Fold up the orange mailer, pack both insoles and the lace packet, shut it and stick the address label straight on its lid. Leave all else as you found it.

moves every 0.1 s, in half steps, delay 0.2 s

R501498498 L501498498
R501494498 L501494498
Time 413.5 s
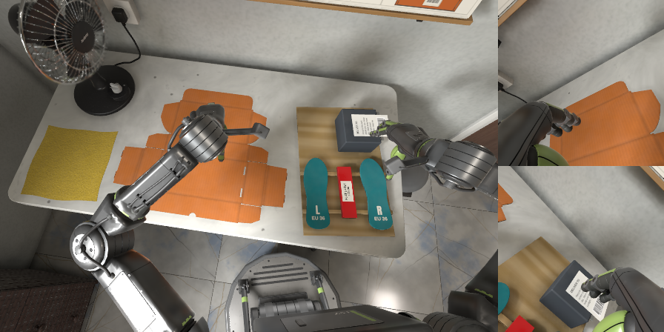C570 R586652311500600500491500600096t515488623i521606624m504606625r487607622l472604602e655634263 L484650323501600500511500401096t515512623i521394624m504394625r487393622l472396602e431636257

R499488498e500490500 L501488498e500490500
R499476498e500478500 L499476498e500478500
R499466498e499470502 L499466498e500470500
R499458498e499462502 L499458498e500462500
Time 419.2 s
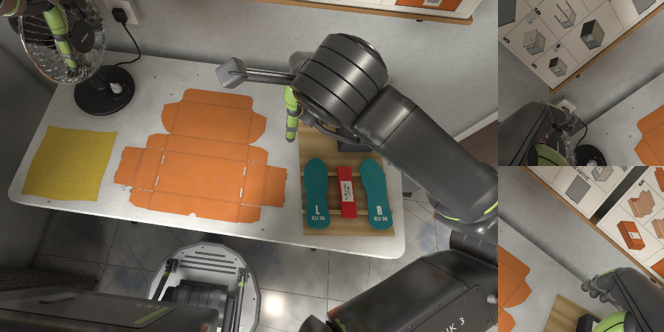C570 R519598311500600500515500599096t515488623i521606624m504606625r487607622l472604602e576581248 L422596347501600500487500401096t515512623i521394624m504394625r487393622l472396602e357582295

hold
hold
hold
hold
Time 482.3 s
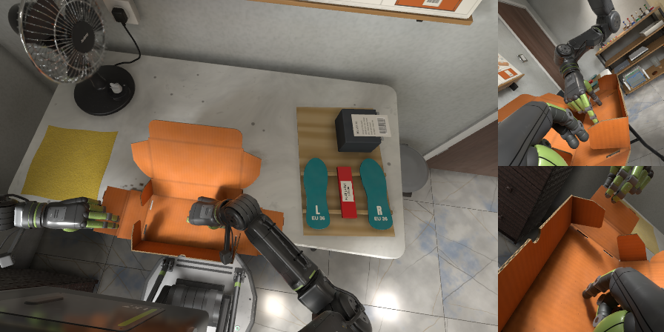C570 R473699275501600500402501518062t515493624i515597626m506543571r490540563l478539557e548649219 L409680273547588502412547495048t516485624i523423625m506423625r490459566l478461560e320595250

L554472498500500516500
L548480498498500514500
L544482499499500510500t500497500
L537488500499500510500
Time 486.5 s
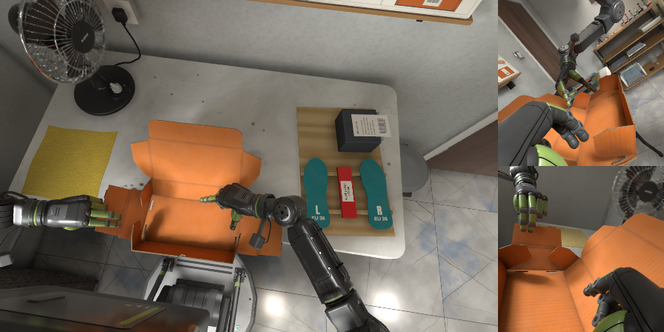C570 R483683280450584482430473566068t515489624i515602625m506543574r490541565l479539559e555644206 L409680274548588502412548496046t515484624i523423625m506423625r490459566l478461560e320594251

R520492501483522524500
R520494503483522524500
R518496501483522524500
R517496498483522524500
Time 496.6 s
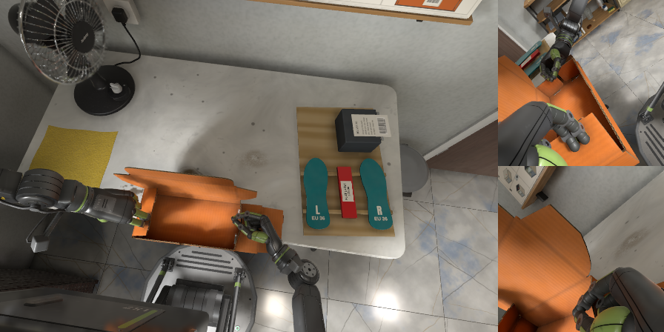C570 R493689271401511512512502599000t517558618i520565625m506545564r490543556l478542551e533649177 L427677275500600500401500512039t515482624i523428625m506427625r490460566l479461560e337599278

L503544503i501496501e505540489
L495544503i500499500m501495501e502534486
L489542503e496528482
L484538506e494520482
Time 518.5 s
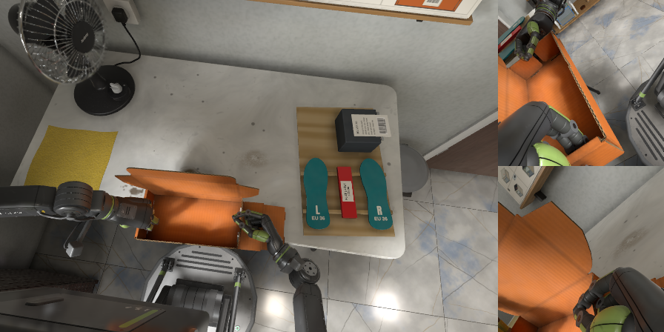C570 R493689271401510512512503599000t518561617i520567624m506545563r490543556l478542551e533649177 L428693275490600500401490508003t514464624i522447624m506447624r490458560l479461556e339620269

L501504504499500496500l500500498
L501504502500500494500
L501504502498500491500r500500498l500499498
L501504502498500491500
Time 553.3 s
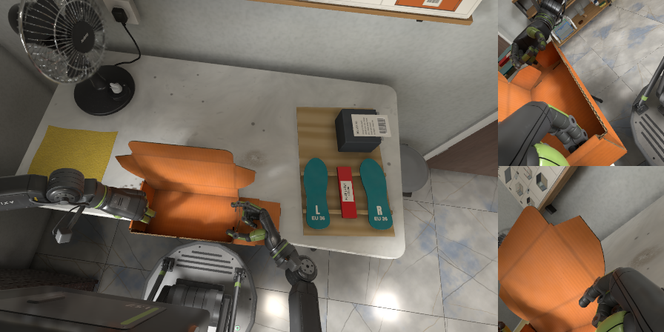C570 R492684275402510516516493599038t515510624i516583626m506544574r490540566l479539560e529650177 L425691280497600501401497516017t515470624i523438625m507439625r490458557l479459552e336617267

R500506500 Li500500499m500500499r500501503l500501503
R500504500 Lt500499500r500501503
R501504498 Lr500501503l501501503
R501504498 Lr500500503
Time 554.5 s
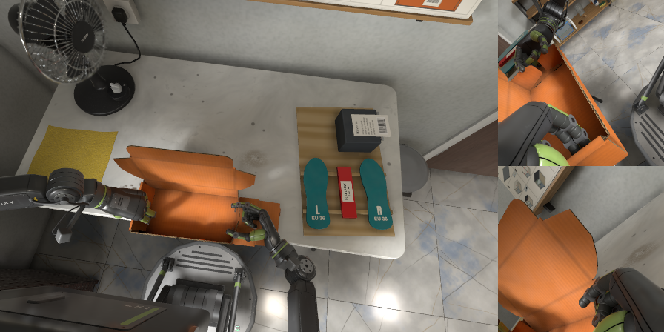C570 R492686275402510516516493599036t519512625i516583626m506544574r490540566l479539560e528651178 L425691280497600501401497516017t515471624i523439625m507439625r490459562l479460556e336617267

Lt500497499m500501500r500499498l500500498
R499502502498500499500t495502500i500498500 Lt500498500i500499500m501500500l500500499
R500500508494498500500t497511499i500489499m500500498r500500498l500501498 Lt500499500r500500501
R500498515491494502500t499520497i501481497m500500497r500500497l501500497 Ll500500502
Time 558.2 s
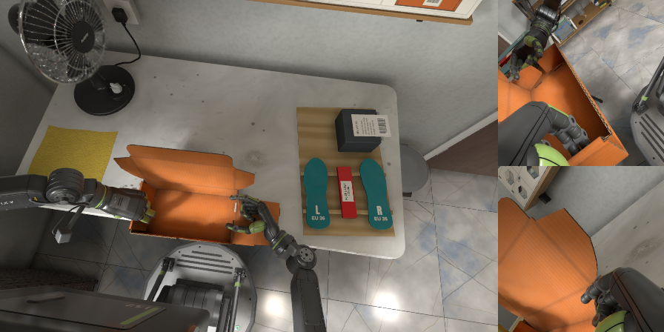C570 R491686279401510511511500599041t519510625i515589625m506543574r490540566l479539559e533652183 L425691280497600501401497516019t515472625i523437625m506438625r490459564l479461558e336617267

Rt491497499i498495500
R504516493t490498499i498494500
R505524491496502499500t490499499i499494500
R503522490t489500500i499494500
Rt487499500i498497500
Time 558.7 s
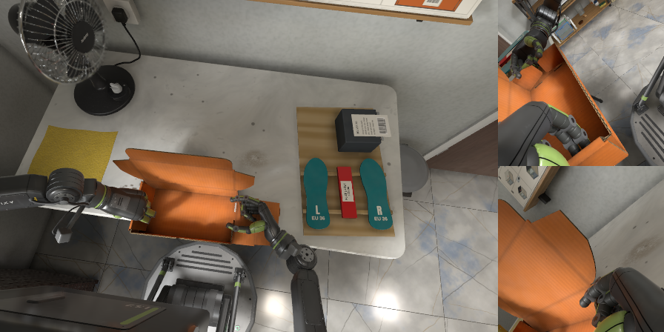C570 R491687279401510511511501599034t520513624i515580625m506543574r490540566l479539559e533652183 L425691280497600501401497516019t515472625i523437625m506438625r490459564l479461558e336617267

Rt485497500
R500516494498500499500t485496499i497499500
Rt485495498
Rt485494498i497500499
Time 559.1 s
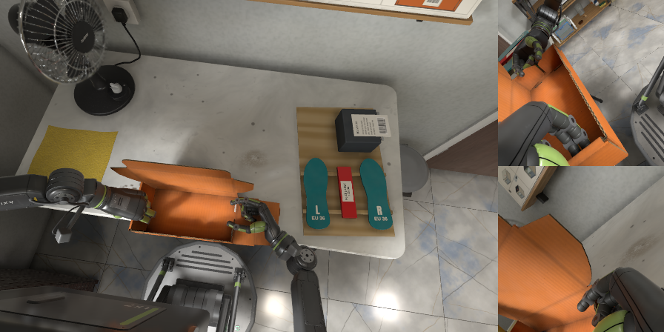C570 R492687279401510511511501599026t518519625i516576626m506543575r490540566l479539559e533652183 L425691280497600501401497516019t515472625i523437625m506438625r490459564l479461558e336617267

hold
Rt485491499i497501499
R502500501500500500500
Rt485490499i497502500m500500499
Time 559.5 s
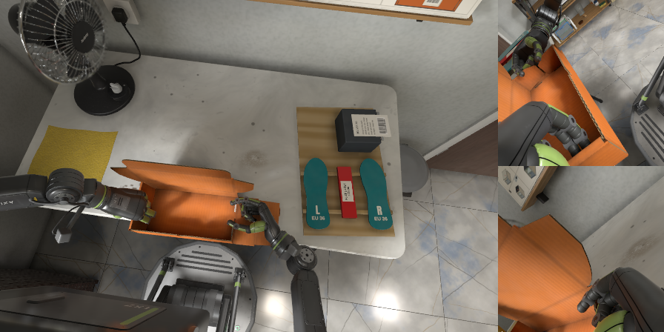C570 R491687279401510511511501599024t516520624i515575625m506543575r490540566l479539559e533652183 L425691280497600501401497516019t515472625i523437625m506438625r490459564l479461558e336617267

Rt488491498i498502500
Ri499502500
Rt491493498
R500500500t492493499
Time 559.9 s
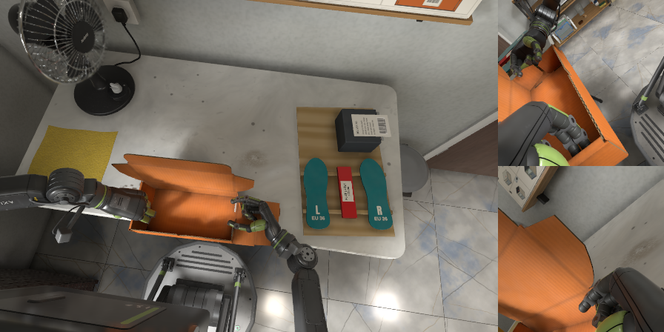C570 R492686280401510511511501599029t511516624i514576625m506543574r490540566l479539559e534652183 L425691280497600500401497516019t515472625i523437625m506438625r490459564l479461558e336617267

Rt493493499m500500501
R501502498t496495500i500501500
Rt497497500
R500498500t499497500i501500500
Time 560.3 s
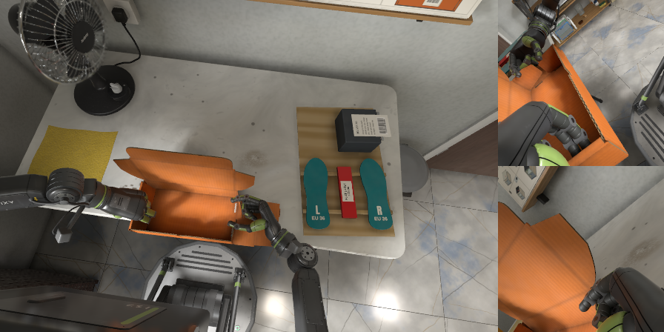C570 R492686280401510511511502599032t509514624i513578625m506543574r490540566l479539559e534652183 L425691280497600501401497516019t515472625i523437625m506438625r490459564l479461558e336617267

Rt500498500
Rt501500500
R501500498t502502500i501499500
Rt502503500
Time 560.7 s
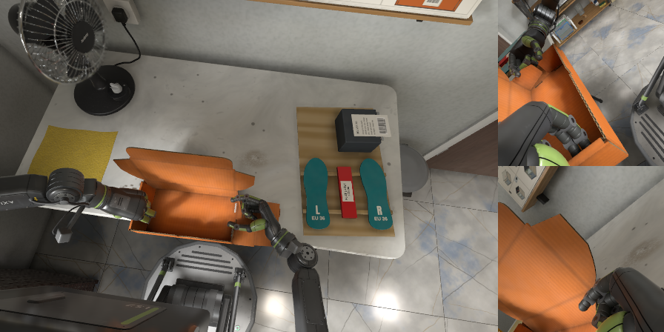C570 R492686280401510511511502599034t510512624i514578625m506543575r490540566l479539559e534652183 L425691280497600501401497516020t515472625i523437625m506438625r490459564l479461558e336617267

R501506496500500500500t503504500i501497500m500500499 Lt501489497i500506499m500506498
R499520489498500499500t503502500i500501500 L498500499500498500500t503473490i498514495m500513494r500500498l500500499
R497524487 L498500499499496502500t505458479i497521491m499520489r500500497l500500498
R499520489i498503500 L500498500499496502500t506456475i497520490m499519489
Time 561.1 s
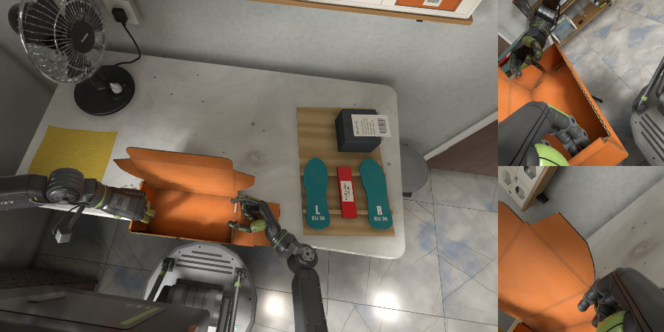C570 R492687280401510511511502599028t517517624i516576625m506543574r490540566l479539559e533652183 L425692280497600501401497515012t515469624i523442624m506442624r490459564l479461558e335617267

Rm500500501 L502498499500496500500t505459476i498515493m499514493r500500497l501499498
R502514494t493494500i497504500 L502498501500496500500i498516493m499514493l501499498
Rt492493501 L502498501499496502500r500500497l501499498
Rt490492501i496504500 L501500502m502516491l500500498
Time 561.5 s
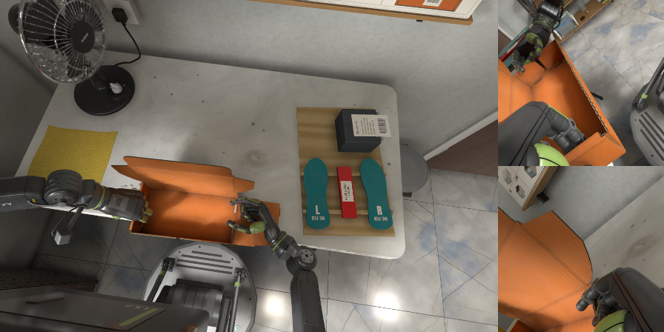C570 R491688279401510511511501599025t521520624i517576625m506543574r490540566l479539559e533652183 L424692280496600500401496513003t514464623i521446622m503446622r490459560l479460555e335617266

Rt489491501i496504500 L500502500500498500500r500499497l500500498
Rt488491500
Rt488491499i495504500 Li495516491m500515492r499499498l500499498
Rt487491498 L500498500500500500500
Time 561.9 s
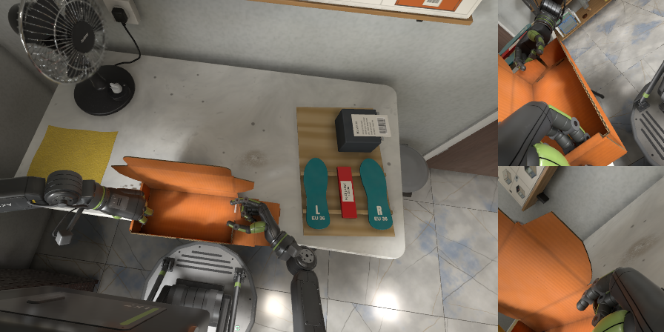C570 R491687279401510511511501599027t520519625i517577626m506543574r490540566l479539559e533652183 L424692280496600500401496511003t515464623i525447623m505447622r490458557l479460553e335617266

Rt486490498i494504499
Ri495504499 L499498502501500498500
Rt485488499
L501500502501498498500
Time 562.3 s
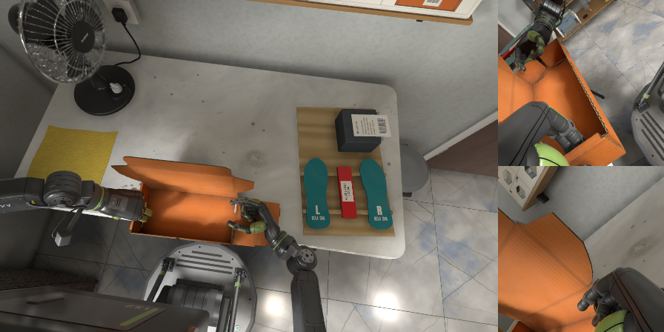C570 R491687279401510511511501599027t518519624i515577626m506543574r490540566l479539559e533652183 L424692280497600501401497511003t514464622i520446623m505446622r490458556l478459551e334617266

Rt485488498i496505499 L501500502499498498500
R500518494t484488498i495506499 L501498502499500498500
Rt484487498 L501498502501500498500
Rt484486498i496507499m499501500 L499500502501500498500
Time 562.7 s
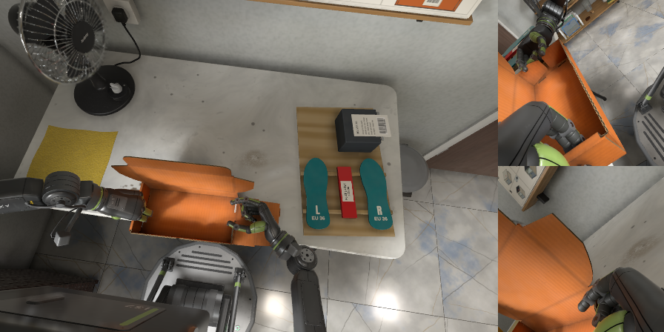C570 R491687279401510511511501599027t517518624i515577625m506543574r490540566l479539559e533652183 L424692280498600500401498511003t514464622i520446623m505446622r490458556l478459551e334617265

Rt483486498 L500500500499500498500
hold
Rt483486498
Rt483486498i496508500
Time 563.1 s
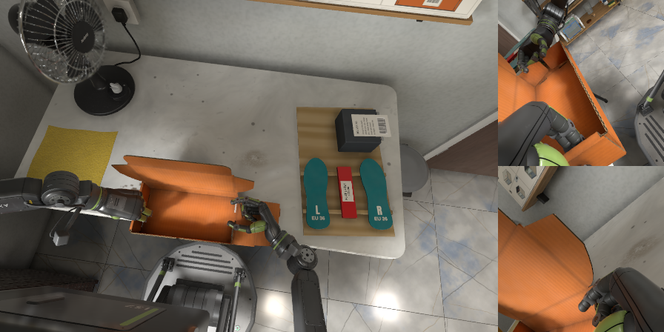C570 R492687279401510511511501599029t516517624i514577625m506544574r490540566l479539559e533652183 L424692280500600500401500511003t514464622i520446623m505446623r490458556l478459551e334617265

Ri497508500m500500501 L502498501
Rt483486497
Rt483486497m501500501
Lt505461477r500499500
Rt488488498i498503499 L504498501
Rt497505499i501490499m500500499r500500499l500500499
Rt500517497i503480496m500500497r500500497l501500497
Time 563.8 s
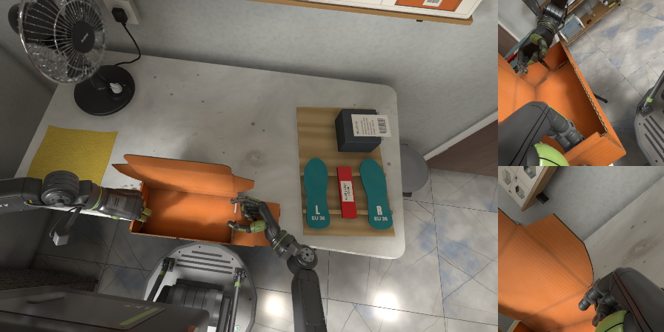C570 R492687279401510511511502599030t516516624i515578625m506544574r490540566l479539559e533652183 L424692280500600500401500511003t513464622i520446623m505446622r490457556l478459551e334617265

Rt500523495i503475494
Rt498513497i500489497m500500497r500500497
Rt498504499i499499500m500500497r500500497l501500498
Rt499494502i498507503m500500497l501500498
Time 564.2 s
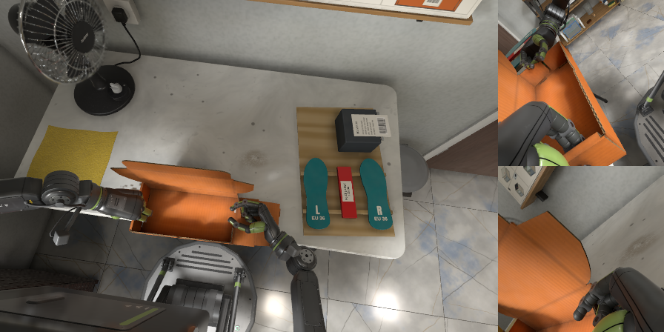C570 R491688279401511511511502599000t517536620i519557621m506544571r490540563l479539557e533652183 L424692280500600500401500511003t513464622i520446623m505446622r490457556l478459551e334617265

Rt499489503i498511503m500500497r500500497l500500498 L502500501t504464480i501514494m500512494
Rt498487503i497512503m500500497r500500497l500500498 L502504501t502471486i501510496m500508497r500499499l500499499
Rt498488502i498512502m500500497l500501498 L502508499t501476490i501507497m500505498
Rt497489501i497511501r499501499l500501499 L502510499499500502500t499480492i498506497m498503499
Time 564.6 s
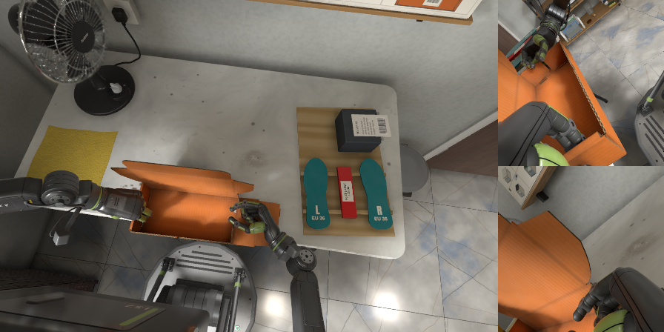C570 R491688278401511511511501599008t518531622i518563624m506544567r491540560l479539554e533652183 L424692280500600500401500511003t515464623i524446623m507446623r490457556l478459551e334617265

Rt497490501m500500501r499502500l500501500 L502512501t499483493i499505498
Ri498509500m500500502r499501502l500500502 L502514501501500502500t499485495i499504499m500502500
Rt496491502i498508501m500500503 L502516501t499486495i499503499
Rt495492501m500500503r500500503l500500502 L502518501t499488496
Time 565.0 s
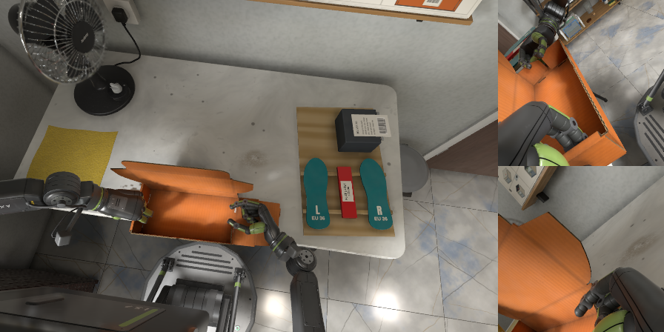C570 R491688278401510511511501599016t520526623i517568624m506544566r490541559l479540554e532652183 L424693280499600501401499510004t514464622i523445623m506445623r490456555l478458550e334617265

Rt495492501i498507501m500500504l500500502 L502520501m500502499
Rr500500502 L500522500498500501500t503487496i500501500m499503498
Rr500500502l501499502 L500522500t503487496
Rm500500502 L500524500
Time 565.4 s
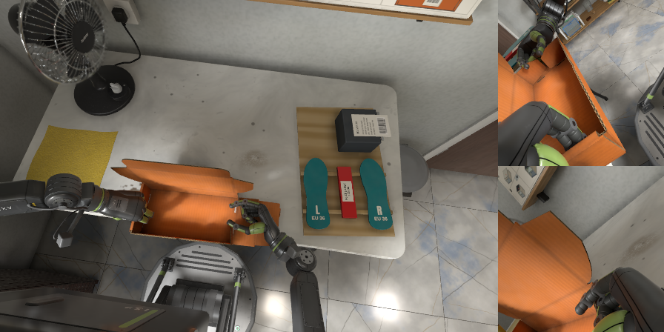C570 R491688278401510511511501599018t520525624i517571625m507544569r490541562l478540556e532652183 L424694280499600502401499511005t513466623i522446623m506446623r490456554l478458550e335618265

L498526499
Rm500500502 L498528499t502487496
L498530499
Rr500500501 Lm500501500
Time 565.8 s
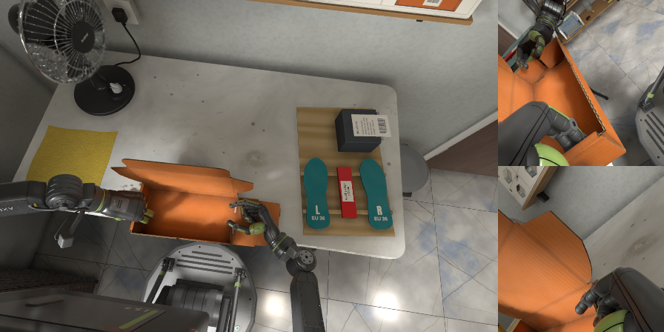C570 R491688278401510511511501599018t520524624i517571625m507543570r490541563l479539557e532652183 L425695280499600503401499511006t514467623i523446623m506446622r490457553l478458550e335619265

Rt495493501 L496528499t502486496
hold
hold
hold
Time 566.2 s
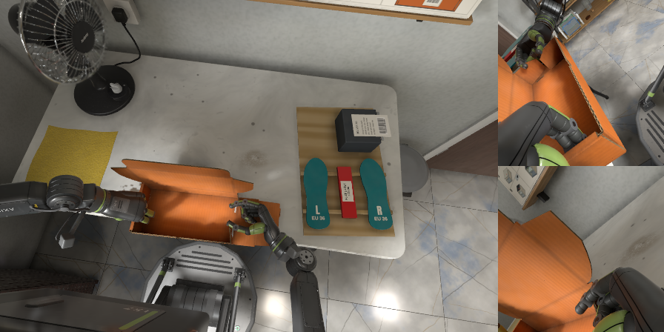C570 R491688278401510511511501599020t519522624i517571625m507543571r490541564l479539558e532652183 L425695280499600504401498511006t515468623i523446623m506447623r490457553l478458550e335619265

hold
hold
hold
hold
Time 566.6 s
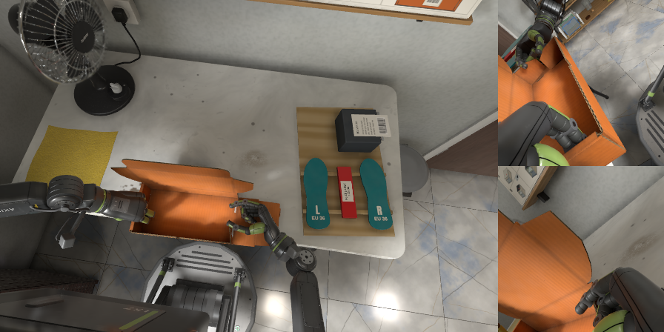C570 R491688278401510511511501599020t519522624i517571625m507543571r490541564l479539558e532652183 L425695280499600504401498511006t515468624i522446623m506447623r490457553l478458550e335619265

hold
L496524499t502486496r500500502
R498510501 L496520499t501493499r500500501
R491510502 L498516499496500501500t500501500m500499500r500500501
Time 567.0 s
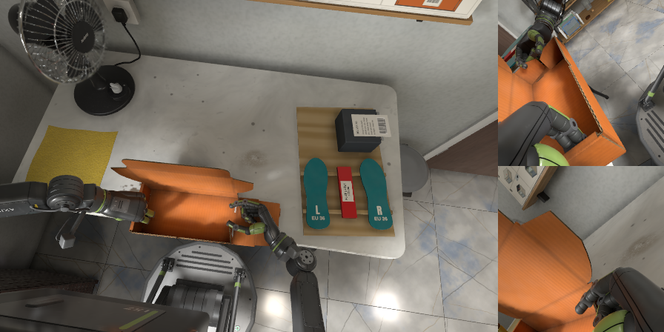C570 R491688278401510511511501599020t519522624i517571625m507543571r490541564l479539558e532652183 L425695280499600504401498511006t515468624i522446623m506447623r490457553l478458550e335619265

R489510503 L498510499t500502500i500497500m500497500r499500500
R487510503 L500506500t500504499i500495500m500495500r500500501
R487510503 L500500500498498499500t500511500i501486502m500485502r500501502l500501501
R487506501 L500496500500500500500t500526499i501474502m500473502r500502507l501502505
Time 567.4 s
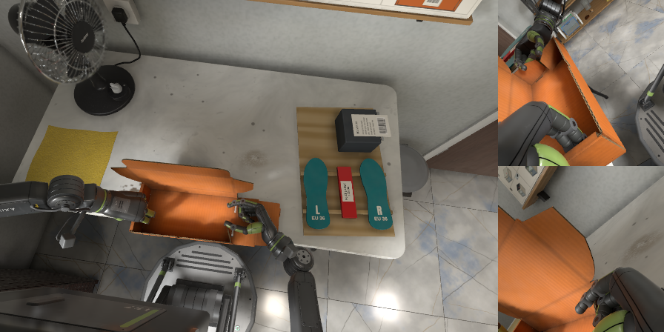C570 R489688279401511511511501599023t519520625i517572625m507544572r490541564l479539558e531652182 L425695280499600503401498511011t515471624i522444623m506444623r490457553l478458550e335619265

R494492500m500500501 L500492500500500500500t500526500i501470502m500470502r500502510l501503505
R499476502 L501490502t500518501m500478501r500502507l501502506
R504464501 L502490501t500507500i500488500l500500502
R511462497t500498500i500502500m500500502r500500502l500500502 L502492501m501496500r500500502l500500502
